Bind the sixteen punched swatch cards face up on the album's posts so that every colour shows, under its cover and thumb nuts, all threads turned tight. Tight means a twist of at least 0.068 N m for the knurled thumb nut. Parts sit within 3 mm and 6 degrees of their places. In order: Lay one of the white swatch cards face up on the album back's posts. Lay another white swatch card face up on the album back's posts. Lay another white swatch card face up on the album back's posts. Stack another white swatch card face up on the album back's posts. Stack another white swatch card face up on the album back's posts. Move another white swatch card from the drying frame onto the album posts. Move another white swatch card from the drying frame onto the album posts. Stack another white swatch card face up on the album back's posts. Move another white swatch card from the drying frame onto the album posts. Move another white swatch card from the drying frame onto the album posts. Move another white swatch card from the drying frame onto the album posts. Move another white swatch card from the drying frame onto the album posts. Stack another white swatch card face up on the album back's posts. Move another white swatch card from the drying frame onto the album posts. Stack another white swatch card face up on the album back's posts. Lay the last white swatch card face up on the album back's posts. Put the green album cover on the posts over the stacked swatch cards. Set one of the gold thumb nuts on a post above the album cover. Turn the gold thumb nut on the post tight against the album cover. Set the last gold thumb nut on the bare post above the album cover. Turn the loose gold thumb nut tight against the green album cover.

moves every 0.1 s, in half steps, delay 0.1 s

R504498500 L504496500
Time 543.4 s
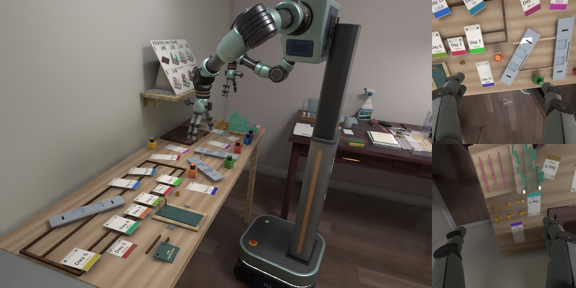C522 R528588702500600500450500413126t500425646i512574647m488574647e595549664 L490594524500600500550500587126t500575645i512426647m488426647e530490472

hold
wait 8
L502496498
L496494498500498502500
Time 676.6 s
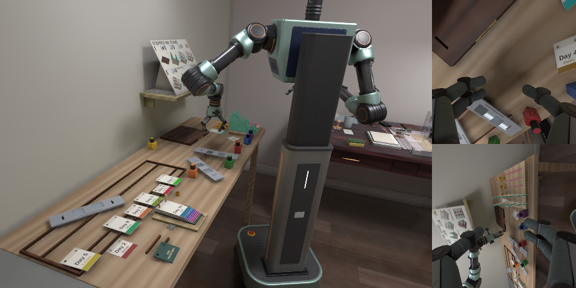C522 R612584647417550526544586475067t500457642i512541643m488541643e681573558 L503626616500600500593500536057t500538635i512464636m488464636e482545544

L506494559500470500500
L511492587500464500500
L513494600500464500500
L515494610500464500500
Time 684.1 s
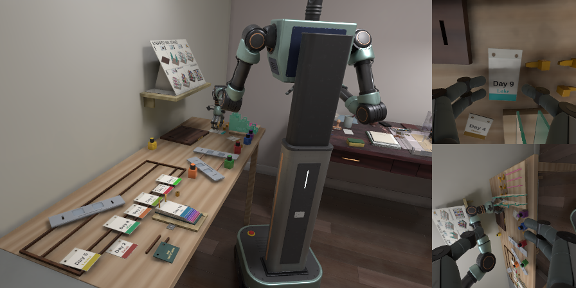C522 R612584648417550526544586475067t500457642i512541643m488541643e681573558 L510639671500600500543500590056t500537636i512464636m488464636e523577592

L494526500
L496528502
L499522501
L501516499500500500500
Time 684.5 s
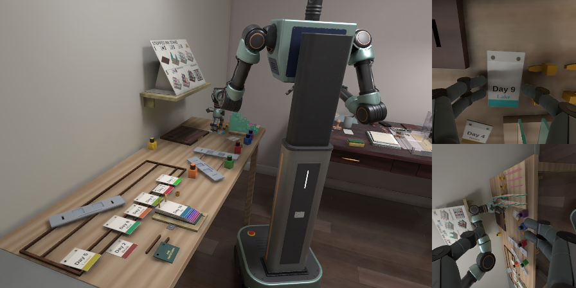C522 R612584648417550526544586475067t500457642i512541643m488541643e681573558 L509644671500600500543500590056t500537636i512464636m488464636e523576594

L501512499
L501510496t500501500
Lt500499498i500504495m500504495
Lt500496495i500505495m500505495
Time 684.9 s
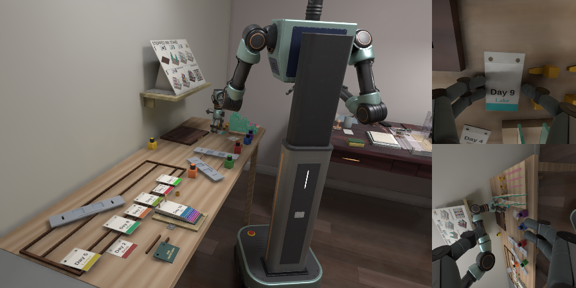C522 R612584647417550526544586475067t500457642i512541643m488541643e681573558 L509645672500600501543500590056t500537635i512464636m488464636e523576594

Li500505495m500505495
L500504494
Lt500497499i500499500m500499500
Lt500499503i500501500m500501500
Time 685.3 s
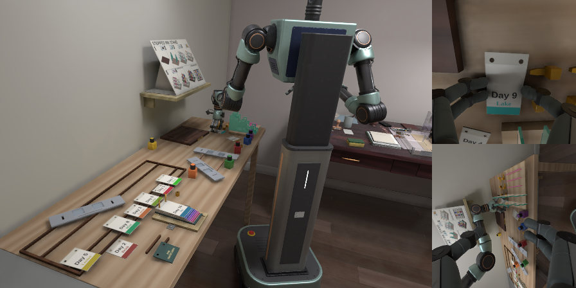C522 R612584648417550526544586475067t500457642i512541643m488541643e681573558 L509646672500600500543500590048t500534630i512469631m488468631e523576594

Lt500500504
hold
hold
L500498497t500500501
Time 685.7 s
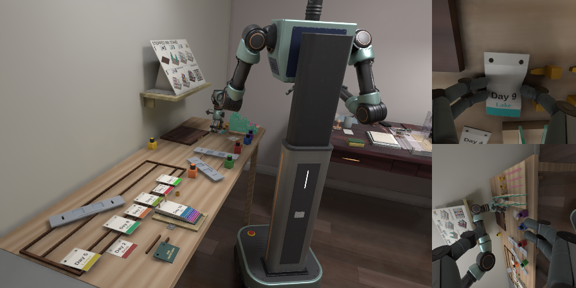C522 R612584647417550526544586475067t500457642i512541643m488541643e681573558 L509646672500600501543499590048t500533633i512468631m488468631e523576594

L500492497
L501482499t500499499i500502499m500502499
L501468499
L501444499
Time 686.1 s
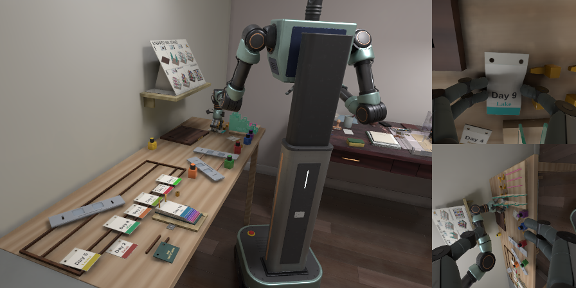C522 R612584648417550526544586475067t500457642i512541643m488541643e681573558 L509644671500600500543500590048t500534633i512469631m488469631e523576593

L500428497
L499420499
L500426500
L500454500
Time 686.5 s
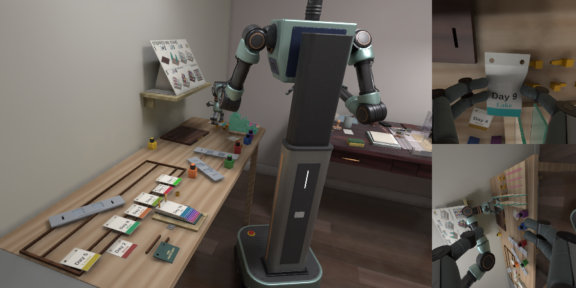C522 R612584647417550526544586475067t500457642i512541643m488541643e681573558 L509628671500600500543500590048t500534632i512469630m488469630e520576593

L501482499
hold
hold
L502498480500518500500
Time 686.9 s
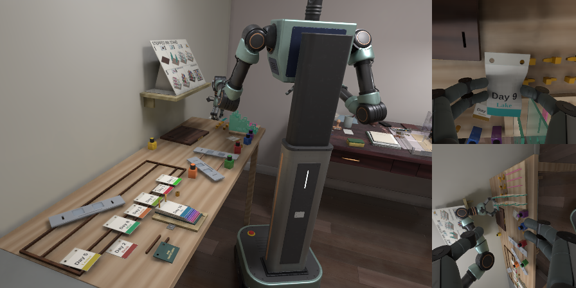C522 R612584648417550526544586475067t500457642i512541643m488541643e681573558 L509625671500600500543500590048t500534632i512469630m488469630e520576593

L500496460500534500500
L499494441500540500500
L500494428499540501500
L501494421497542500500
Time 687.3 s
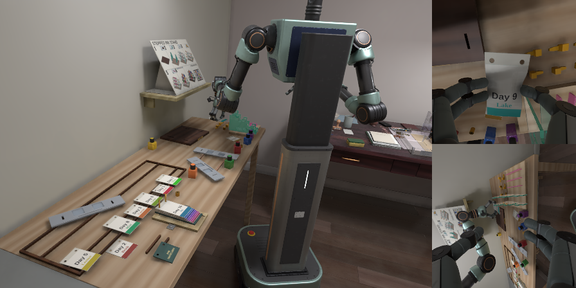C522 R612584648417550526544586475067t500457642i512541643m488541643e681572558 L509625663500600500562500579048t500534632i512469630m488469630e517577582

L501494421499542499500
L501494423499540499500
L501496423500538500500
L501496432500530500500
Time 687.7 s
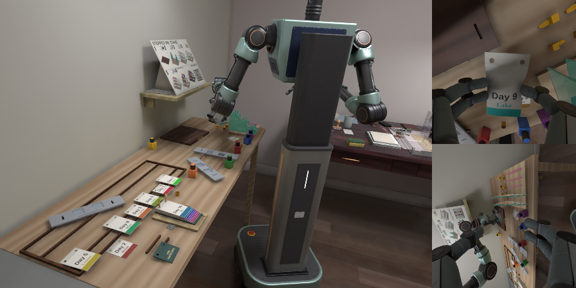C522 R612584648417550526544586475067t500457642i512541643m488541643e681573558 L509624647500600499582501557048t500534632i512469630m488469630e510574566

L502496443499520499500
L502496467
L501498487500502500500
hold
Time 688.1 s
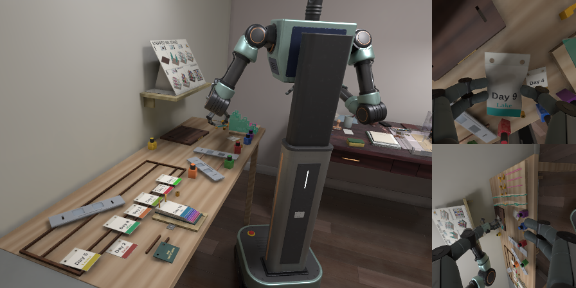C522 R612584647417550526544586475067t500457642i512541643m488541643e681573558 L509623637500600499588501547048t500534632i512469630m488469630e505571559

hold
hold
hold
B498501502
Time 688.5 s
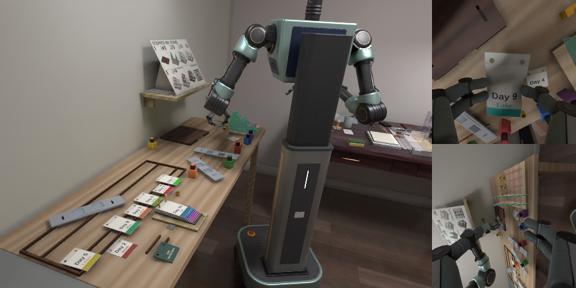C522 R612584648417550526544586475067t500457642i512541643m488541643e681573558 L509623637500600499588501547048t500534632i512469630m488469630e505571559

B493504508
B485509516
B476514525
B467519533
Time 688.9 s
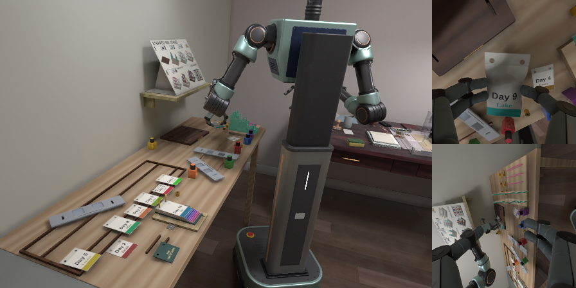C522 R606584643416550522545586477067t500457642i512541643m488541643e679572555 L504623629499600499586501551048t500534632i512469630m488469630e503571549

B460523540
B454526547
B448529554
B444530558
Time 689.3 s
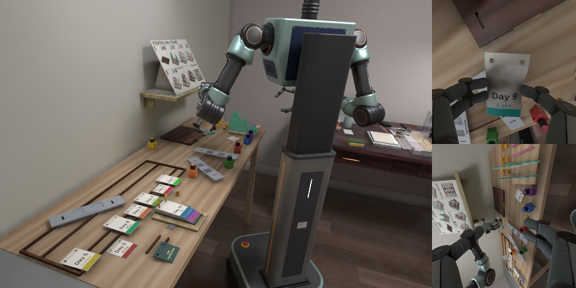C522 R587584622414550511548586483067t500457642i512541643m488541643e671572545 L488623594500600499579501561048t500534632i512469630m488469630e498571516

B439532562
B438533563
B436534566
B436534565
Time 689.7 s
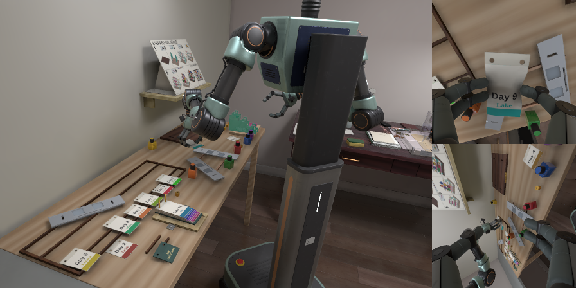C522 R567584591414550495550586492067t500457642i512541643m488541643e664572531 L475623545500600499566501575048t500534632i512469630m488469630e499571470

B437533564
B440532561
B444530559
B449528553
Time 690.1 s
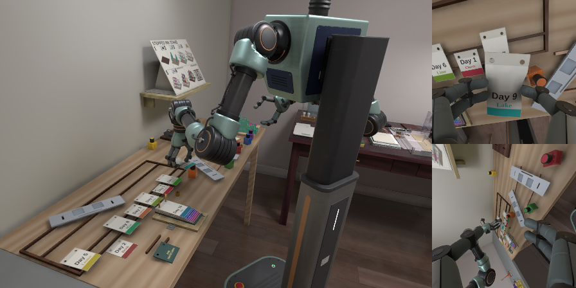C522 R553584556416550480551586502067t500457642i512541643m488541643e659573516 L471623496500600499552500585048t500534632i512469630m488469630e507571426

B454526548
B461522540
B469518533
B476514526
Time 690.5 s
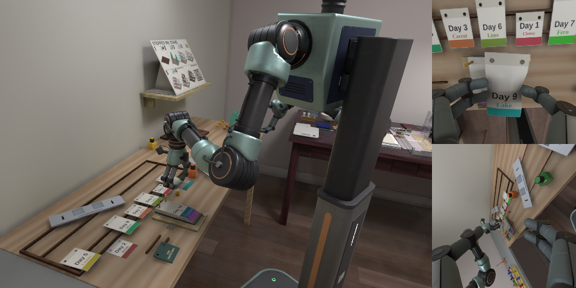C522 R548583532419550470550586508067t500457642i512541643m488541643e657573505 L473623461500600500541500591048t500534632i512469630m488469630e518571398

B484509517
B493504507
hold
hold
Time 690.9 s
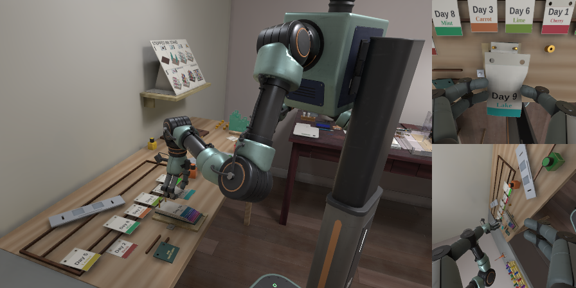C522 R547583526420550467550586509067t500457642i512541643m488541643e657572502 L475623453500600500538500592048t500534632i512469630m488469630e521571390

hold
hold
hold
hold
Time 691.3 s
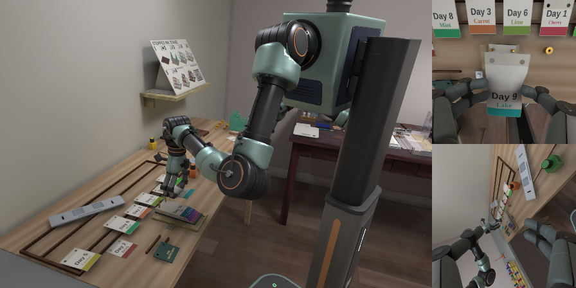C522 R547584527420550467550586509067t500457642i512541643m488541643e657573502 L474623454500600499538501592048t500534632i512469630m488469630e521571391

hold
hold
L502516498
L503530491500498500500
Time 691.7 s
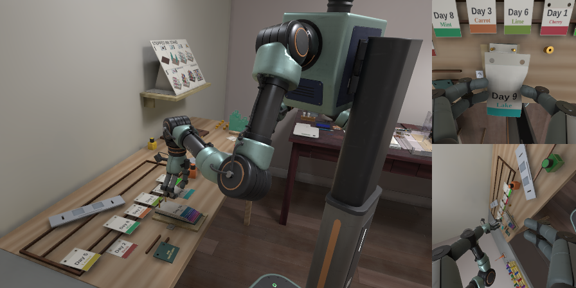C522 R547584527420550467550586509067t500457642i512541643m488541643e657573502 L474625454500600499538501592048t500534632i512469630m488469630e521571391

L504534489
L505526491500498502500
L503516495
hold
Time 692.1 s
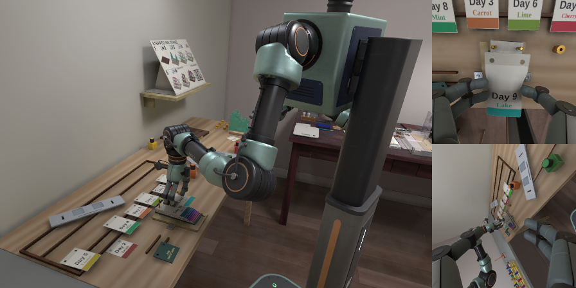C522 R547584527420550467550586509067t500457642i512541643m488541643e657573502 L475631452500600499537501593048t500534632i512469630m488469630e524571390

hold
hold
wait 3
L492500503497500496500
L483500507497500494500
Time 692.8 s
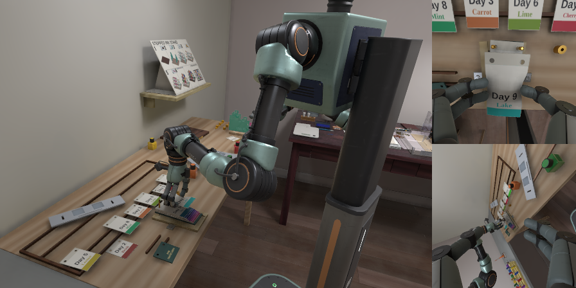C522 R547584527420550467550586509067t500457642i512541643m488541643e657573502 L474631452500600499537501593048t500534632i512469630m488469630e524572391

L479500509497500494500
L483500507
L490504504
L498508500500500500500
